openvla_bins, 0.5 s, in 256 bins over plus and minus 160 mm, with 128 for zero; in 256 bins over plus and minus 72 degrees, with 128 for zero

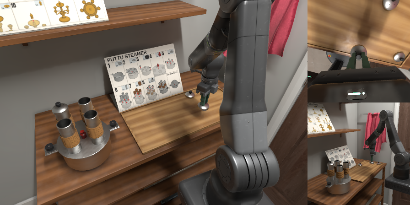R 245 -3 922, 1 77 63, 68 -47 56, 16. Base. Camera 703, -1 -78 -63

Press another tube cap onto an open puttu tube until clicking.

47 124 76 128 128 128 15 128 128 128
